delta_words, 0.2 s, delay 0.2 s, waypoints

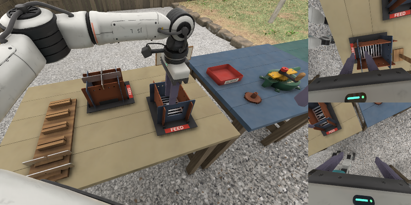R 360 185 160, 0 100 0, 97 0 -26, 128. L 63 371 363, 1 100 1, -24 -1 97, 40. Head 15 48. Camera 1354, 0 74 67, 100 0 0

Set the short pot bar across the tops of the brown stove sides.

R left 1 away 1 tipaway 0 L left 97 up 1 near 20 tipaway 0 E499500
